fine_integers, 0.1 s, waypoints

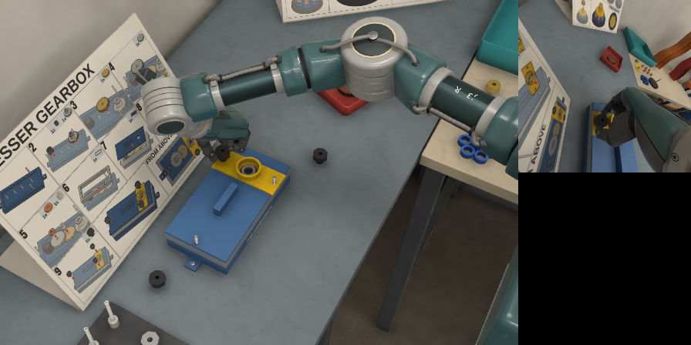R 621 -167 78, 0 0 -100, -40 -92 0, 13, tips 15 27 124, 16 66 126, 7 45 62, -10 43 56, -22 41 51. Base. Camera 171 486 1043, 30 -53 -79, -87 -50 0
62067,-16723,7764,-30742,6415,59,1341,1454,2709,12409,1552,6593,12596,675,4506,6244,-1007,4321,5560,-2187,4149,5114,0,0,0

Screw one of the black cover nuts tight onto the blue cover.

62233,-16780,7756,-31181,-3147,-27,2004,1401,2164,12406,1627,7165,12555,673,4458,6490,-1039,4268,5568,-2167,4098,5265,-2,11,-2
